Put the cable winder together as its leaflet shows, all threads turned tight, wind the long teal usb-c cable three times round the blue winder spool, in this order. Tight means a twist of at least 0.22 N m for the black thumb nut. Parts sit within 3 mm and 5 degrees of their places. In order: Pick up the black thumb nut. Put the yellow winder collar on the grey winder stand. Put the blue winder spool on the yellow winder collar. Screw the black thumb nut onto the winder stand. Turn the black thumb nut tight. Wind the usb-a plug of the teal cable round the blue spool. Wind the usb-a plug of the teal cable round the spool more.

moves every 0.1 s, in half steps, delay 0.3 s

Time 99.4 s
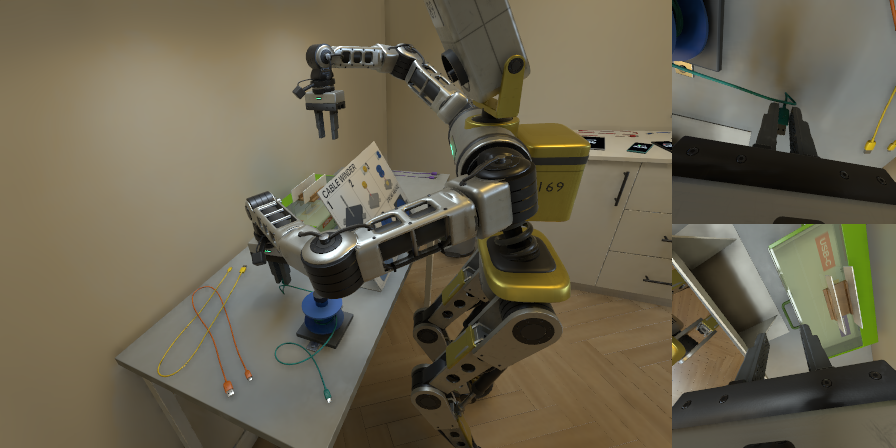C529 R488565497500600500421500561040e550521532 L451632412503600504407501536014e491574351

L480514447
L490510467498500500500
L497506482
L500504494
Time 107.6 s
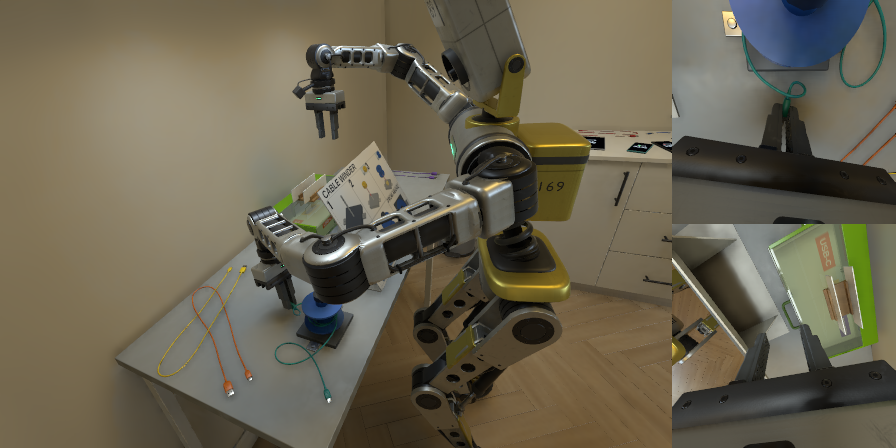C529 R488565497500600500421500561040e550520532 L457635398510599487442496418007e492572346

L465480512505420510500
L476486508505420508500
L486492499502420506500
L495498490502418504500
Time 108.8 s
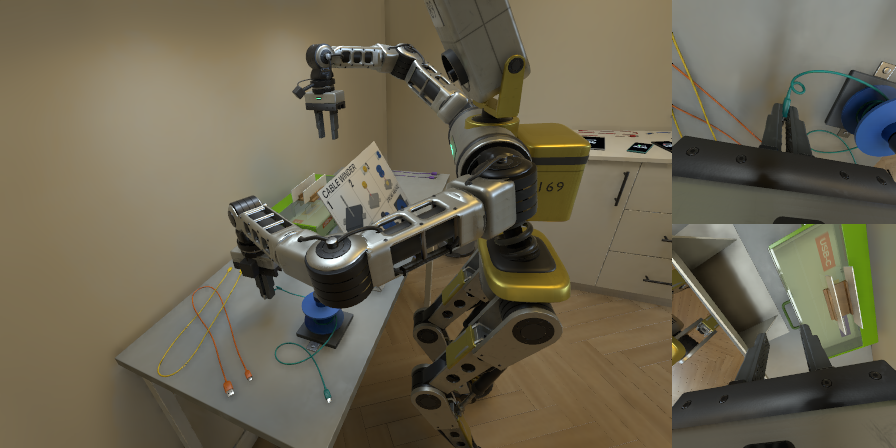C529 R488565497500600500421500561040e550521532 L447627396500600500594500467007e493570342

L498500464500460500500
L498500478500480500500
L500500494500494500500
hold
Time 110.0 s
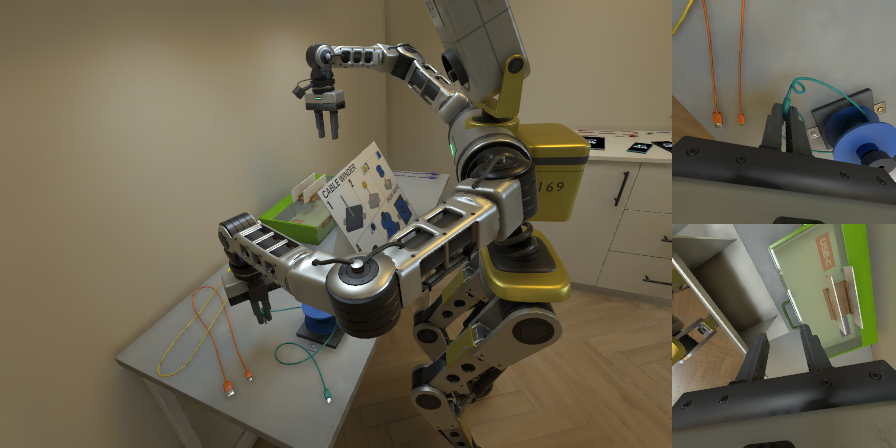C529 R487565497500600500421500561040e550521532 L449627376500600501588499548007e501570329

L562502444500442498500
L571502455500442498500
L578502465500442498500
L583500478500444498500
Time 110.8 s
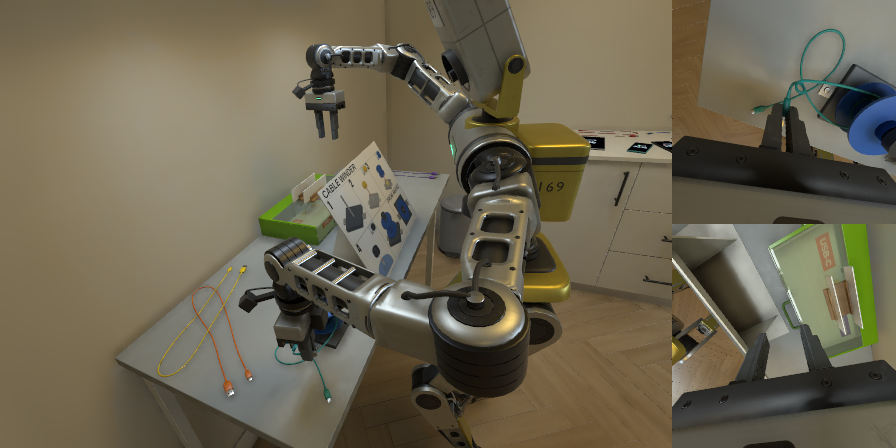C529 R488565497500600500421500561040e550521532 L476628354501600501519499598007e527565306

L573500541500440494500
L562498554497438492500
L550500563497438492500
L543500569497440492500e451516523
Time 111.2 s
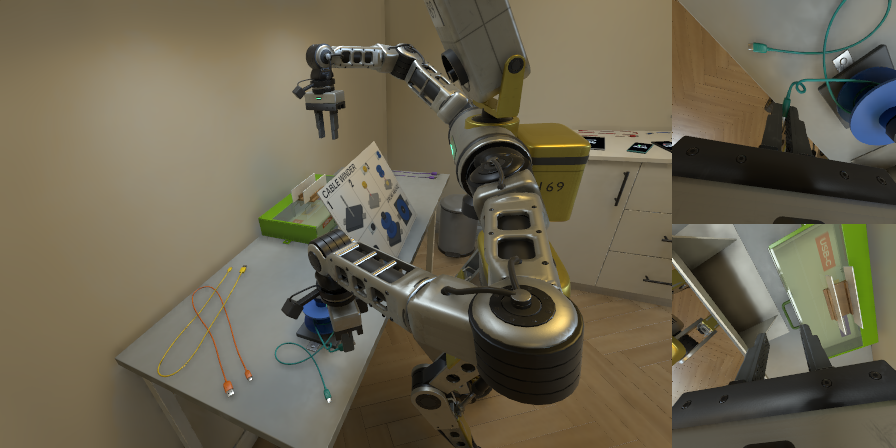C529 R488565497500600500421500561040e550521532 L494628359504600501474500597007e535562302

L537500574497444492500e440516532
L526498580498452494500e429524545
L514500581500460496500
L505500566502470498500
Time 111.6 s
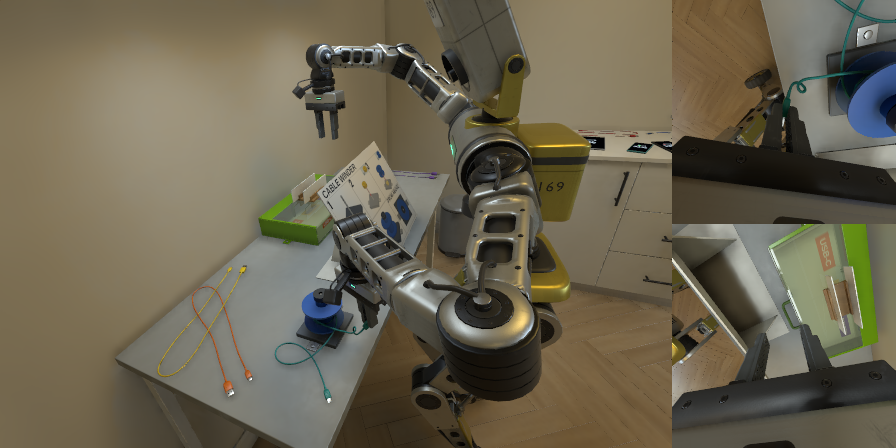C529 R488565497500600500421500561040e550521532 L505627373509600502434504575007e529565304

L497500546504480500500
L498500522502490500500
L498500506500496500500
hold
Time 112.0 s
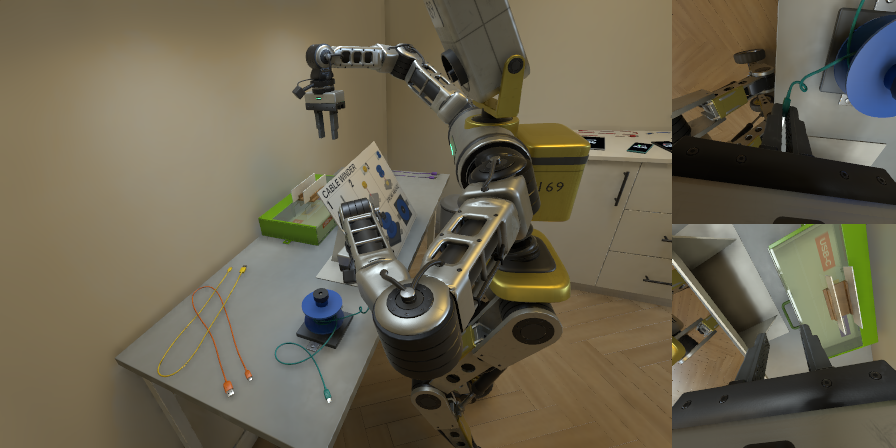C529 R487565497500600500421500561040e550521532 L508627389511599505417506555007e514570314

hold
L491500519500488504500
L481502539500476506500
L468502552504466504500
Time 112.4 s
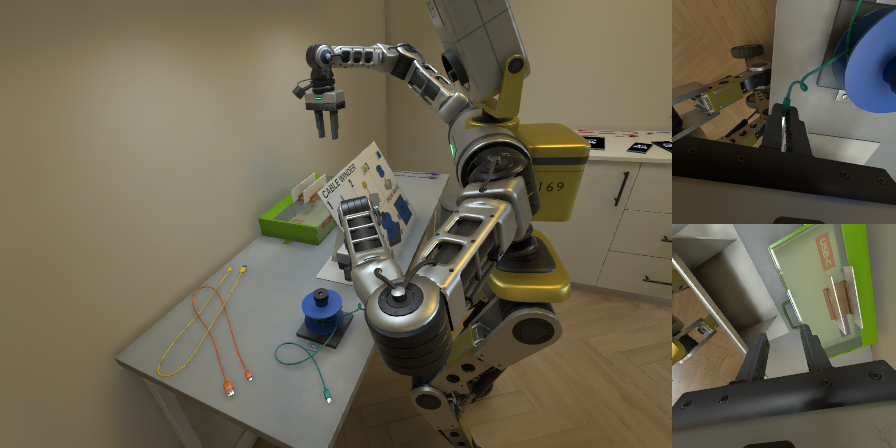C529 R488565497500600500421500561040e550521532 L507628391510599505415506552007e512571316

L456504557508458501500
L446508554506458500500
L437512544504462498500
L432518533500472498500
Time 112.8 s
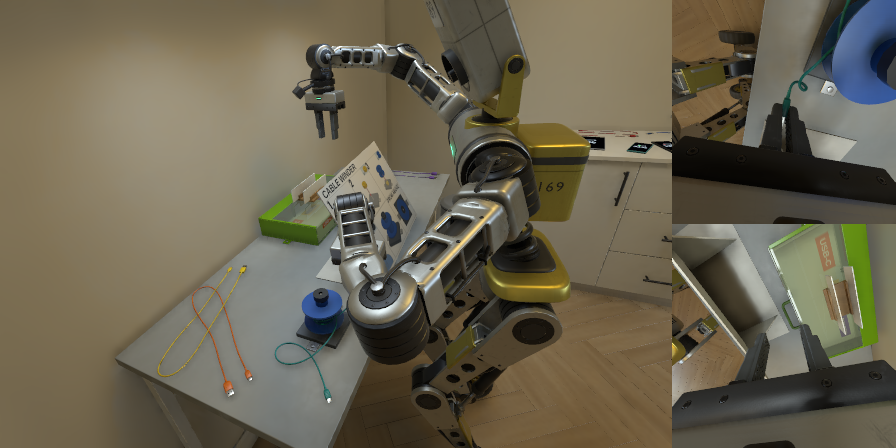C529 R488565497500600500421500561040e550521532 L502628399506599509406503534007e507574322

L431522521496482500500
L439530510494486502500
L446536502492486505500e486504527
L464532496492490505500
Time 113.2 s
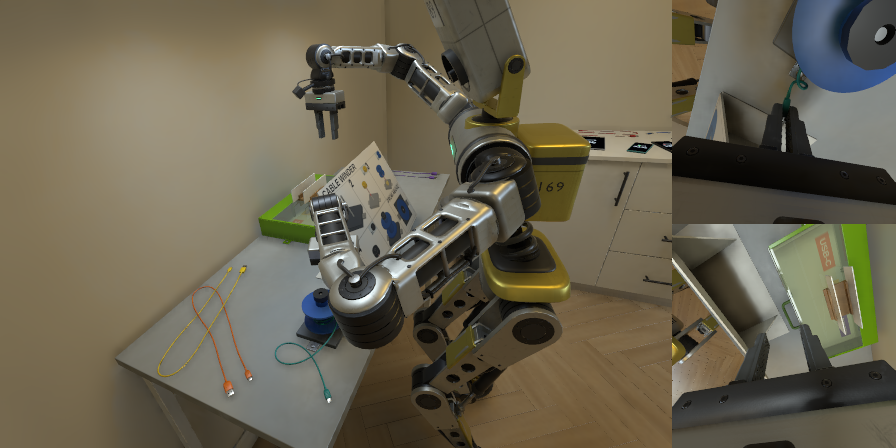C529 R488565497500600500421500561040e550521532 L488631408505599511400504509007e501577330

L478522496494494502500
hold
L498504498
hold
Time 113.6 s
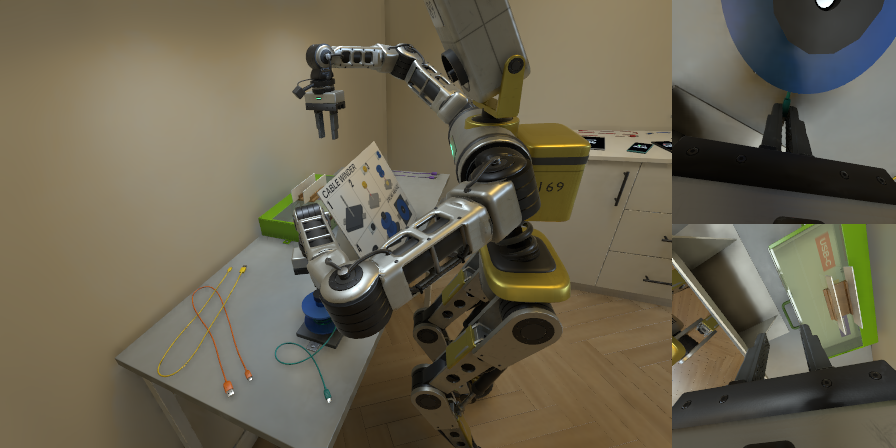C529 R488565497500600500421500561040e550521532 L478638408502600506400502500007e498578336

hold
L500502498502500500527
hold
L500502500
hold
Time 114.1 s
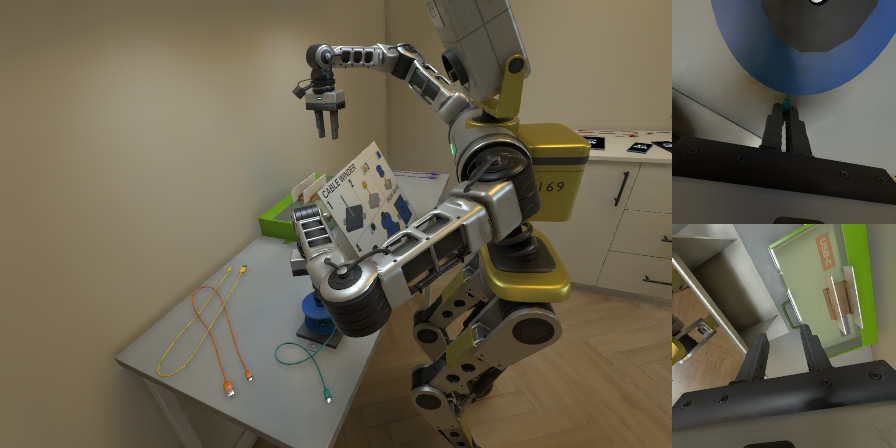C529 R488565497500600500421500561040e550521532 L477639408502600505400502499008e498579337

L502490500
L502474500
L498450500
L494426500
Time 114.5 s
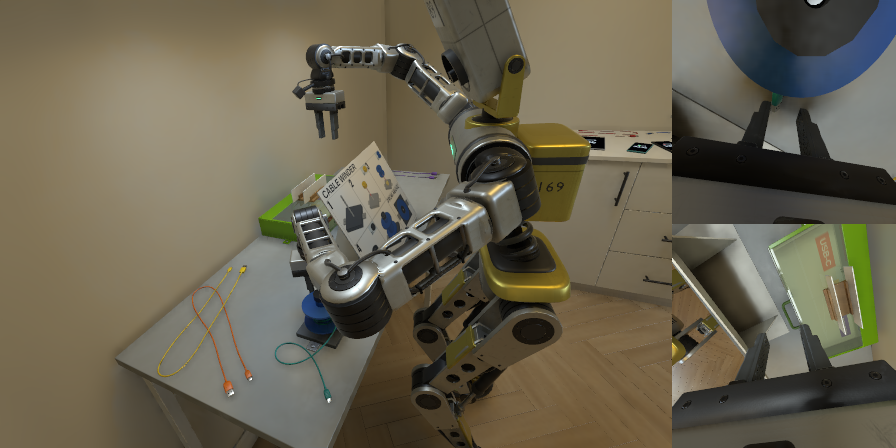C529 R488565497500600500421500561040e550521532 L477639408502600506400502499034e498579337

L484414499498504500500
L468412496496508502500
L447422494496514502500
L423440491496518500500
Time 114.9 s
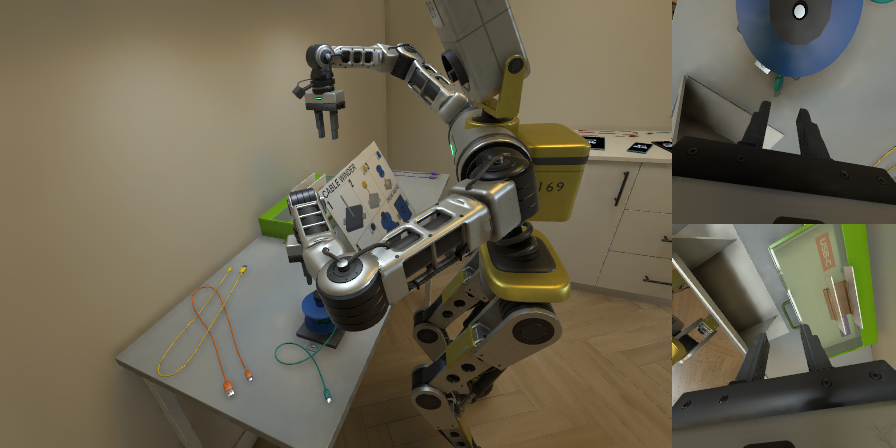C529 R488565497500600500421500561040e550521532 L476626408502600506400502499034e497575336

L417460490494518500500
L425478489494516502500
L445492490496514504500
L465498492498510504500
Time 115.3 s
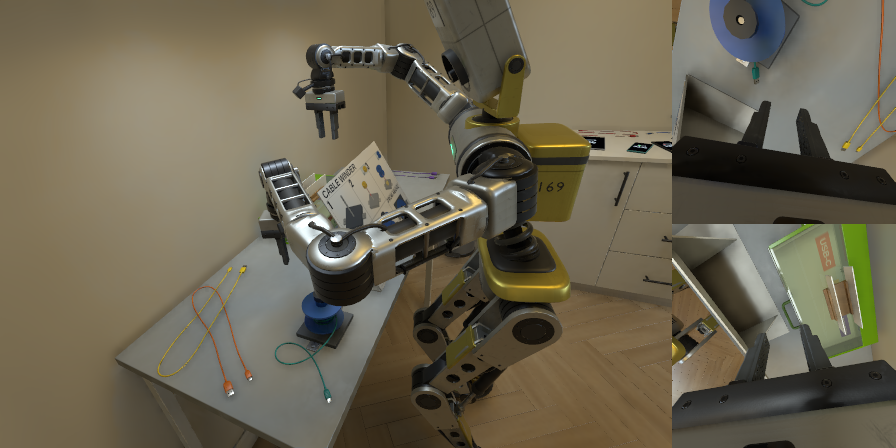C529 R488565497500600500421500561040e550521532 L462610406502600503401501510034e494567340

L482500495
hold
hold
hold
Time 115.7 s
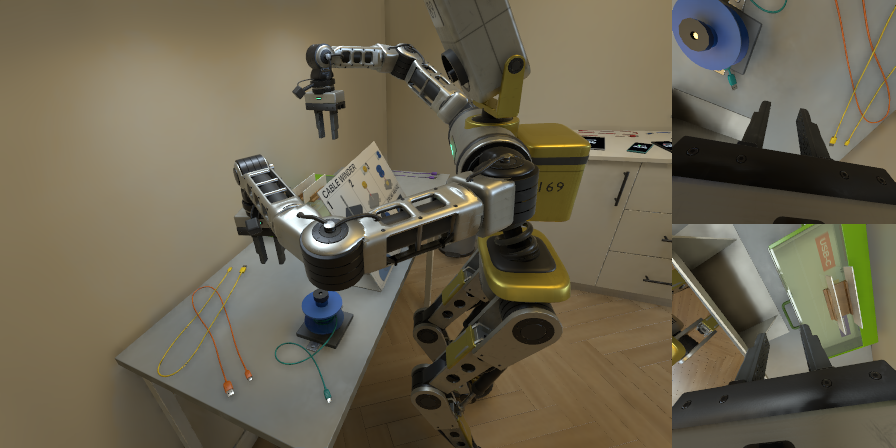C529 R488565497500600500421500561040e550521532 L452608404500600500402500519034e492565345

hold
hold
hold
hold
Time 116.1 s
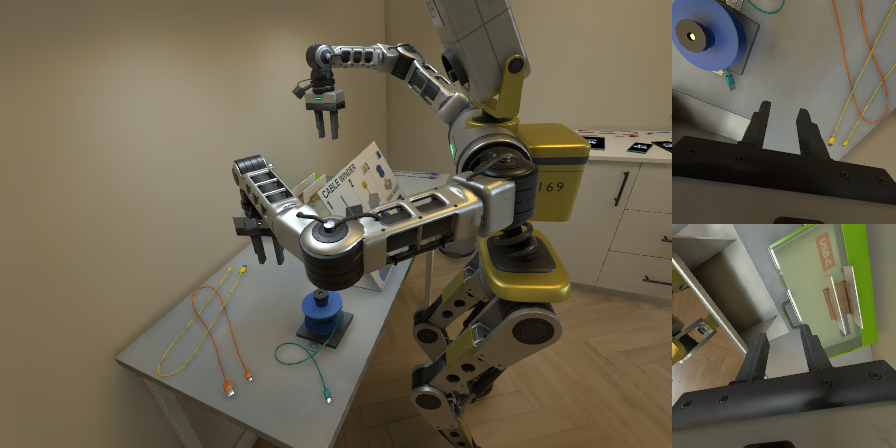C529 R488565497500600500421500561040e550521532 L451608404499600500402499519034e492564345

hold
hold
hold
hold
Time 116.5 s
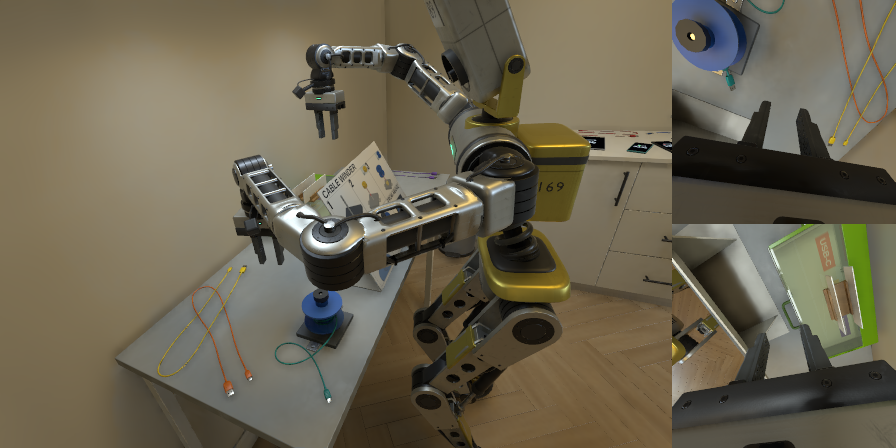C529 R488565497500600500421500561040e550521532 L451608404499600500402499519034e492565345

done
